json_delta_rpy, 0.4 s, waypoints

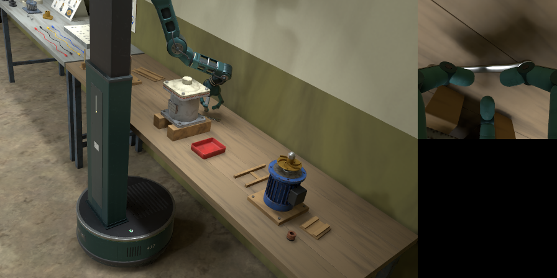R 382 -113 46, 0 0 -100, 10 -99 0, 34, tips 0 -26 137, 22 12 137, -22 13 136. Base. Camera -877 -1529 986, 58 64 -51, 78 -61 13

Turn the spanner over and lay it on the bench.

{"arm": {"position": {"x": 0.8, "y": -0.2, "z": -49.9}, "rotation": {"roll": 2.2, "pitch": -2.4, "yaw": -0.4}, "thumb": {"thumb_x": 0.0, "thumb_y": 0.1, "thumb_z": 0.0}, "index": {"index_x": -0.1, "index_y": 0.4, "index_z": -0.1}, "middle": {"middle_x": -0.3, "middle_y": -0.1, "middle_z": 0.3}}}
